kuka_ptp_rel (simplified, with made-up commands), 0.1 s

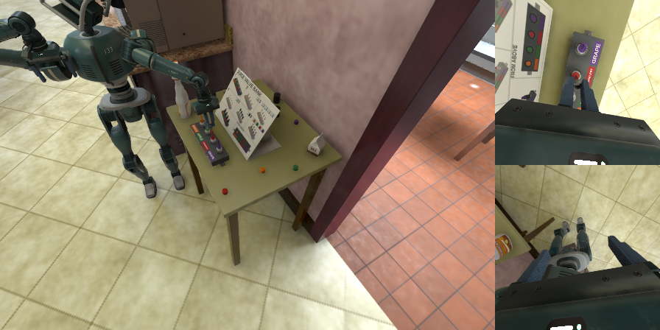R joints 133 43 -85 118 -45 103 -98, 279 -139 360, -1 0 -100, 0 -100 0, 110. L joints 114 -10 119 78 72 63 129, 558 436 159, 25 5 -97, 18 -98 -1, 13. Torso joints 494. Base. Camera 1412 316 907, -59 21 -78, 33 94 1

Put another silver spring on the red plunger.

L: PTP_REL {A1 -0.61, A2 0.12, A3 0.34, A4 0.06, A5 0.52, A6 -0.64, A7 -0.34}
L: GRIP(10.0)
